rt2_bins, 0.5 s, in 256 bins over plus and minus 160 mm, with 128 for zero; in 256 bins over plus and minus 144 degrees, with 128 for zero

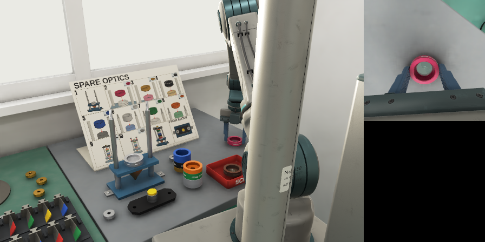R 553 -257 23, 0 1 -100, -71 -71 -1, 55. Camera -319 378 541, 83 -40 -39, -44 -90 -1

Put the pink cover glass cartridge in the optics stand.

0 116 154 160 128 128 128 151
